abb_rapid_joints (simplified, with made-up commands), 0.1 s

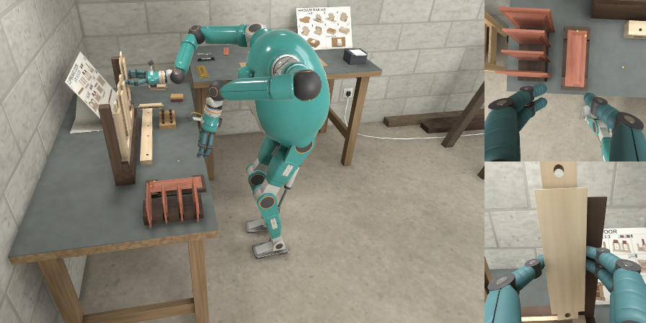R joints 89 55 -91 104 -18 -72 -157, 685 -165 1017, 100 -2 2, -2 -100 3, 50, tips 0 -34 145, 12 34 146, -12 34 146. L joints -22 108 34 124 -90 63 -49, 399 398 955, 29 1 -96, 0 -100 -1, 56, tips 0 37 146, 12 -36 147, -12 -36 146. Torso joints 452. Base. Camera 484 1562 1703, -16 -80 -57, -98 19 1
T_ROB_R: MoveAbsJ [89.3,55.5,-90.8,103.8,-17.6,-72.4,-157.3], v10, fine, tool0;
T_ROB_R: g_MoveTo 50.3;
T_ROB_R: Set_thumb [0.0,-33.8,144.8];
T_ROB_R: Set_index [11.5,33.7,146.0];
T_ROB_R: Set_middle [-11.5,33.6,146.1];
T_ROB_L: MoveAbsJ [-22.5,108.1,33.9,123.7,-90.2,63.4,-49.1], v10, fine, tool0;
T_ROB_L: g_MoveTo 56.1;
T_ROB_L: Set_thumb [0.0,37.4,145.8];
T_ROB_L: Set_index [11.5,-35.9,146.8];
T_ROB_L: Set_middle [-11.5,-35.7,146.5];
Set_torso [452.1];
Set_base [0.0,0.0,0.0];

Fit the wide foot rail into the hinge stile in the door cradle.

T_ROB_R: MoveAbsJ [89.2,53.5,-90.2,102.6,-17.1,-74.3,-157.3], v80, fine, tool0;
T_ROB_R: g_MoveTo 35.7;
T_ROB_R: Set_thumb [0.0,-4.7,135.2];
T_ROB_R: Set_index [11.5,9.5,139.6];
T_ROB_R: Set_middle [-11.5,9.3,139.6];
T_ROB_L: MoveAbsJ [-22.6,108.2,33.8,123.6,-90.0,63.2,-49.2], v10, fine, tool0;
T_ROB_L: g_MoveTo 55.9;
T_ROB_L: Set_index [11.5,-36.6,146.8];
T_ROB_L: Set_middle [-11.5,-36.3,146.5];
Set_base [0.1,0.0,0.0];
